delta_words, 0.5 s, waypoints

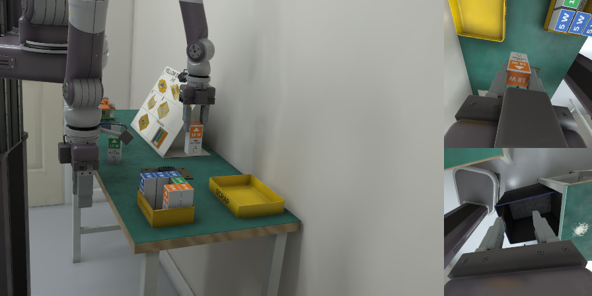R -252 422 892, 0 100 1, 42 1 -91, 56. L -43 368 1315, 1 100 0, -92 1 -39, 41. Base. Camera 1367, 3 31 95, 99 -10 0

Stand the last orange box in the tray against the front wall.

R right 0 L left 41 up 4 near 135 cw 53 close 3 B500500500
